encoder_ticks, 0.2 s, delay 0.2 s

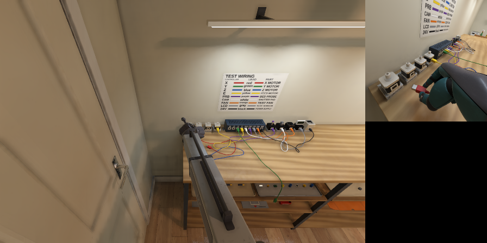R joints 7 78 168 -42 -51 111, 795 -186 915, 50 2 -86, 3 -100 0, 0, tips 16 36 121, 16 62 122, 7 32 71, -7 29 65, -17 31 57. Torso joints 714. Base. Camera 36 145 1704, 74 -23 -64, -30 -95 0
2130,2937,168,1565,1463,3308,0,16,36,121,16,62,122,7,32,71,-7,29,65,-17,31,57,714,0,0,2048

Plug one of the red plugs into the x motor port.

2065,2943,230,1513,1276,3517,0,18,51,115,19,45,117,7,32,71,-8,29,62,-16,31,57,714,0,0,2048
